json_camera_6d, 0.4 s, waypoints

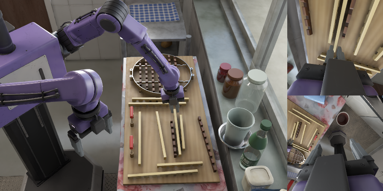R -140 124 824, 1 69 73, -69 53 -50, 94. L 141 61 1320, 18 67 72, -98 14 11, 14. Base. Camera 1074, -1 -69 -73
{"right": {"position": [-0.140, 0.124, 0.824], "rotation": [0.727, 0.494, -0.477, -0.687, 0.532, -0.496], "gripper": 0.094}, "left": {"position": [0.141, 0.061, 1.320], "rotation": [0.023, 0.731, -0.682, -0.984, 0.138, 0.115], "gripper": 0.014}, "base": [0.000, 0.000, 0.000]}

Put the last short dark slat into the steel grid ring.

{"right": {"position": [-0.140, 0.125, 0.823], "rotation": [0.727, 0.494, -0.477, -0.687, 0.533, -0.494], "gripper": 0.094}, "left": {"position": [0.125, 0.165, 1.242], "rotation": [0.026, 0.727, -0.686, -0.966, 0.194, 0.169], "gripper": 0.014}, "base": [0.000, 0.000, 0.000]}
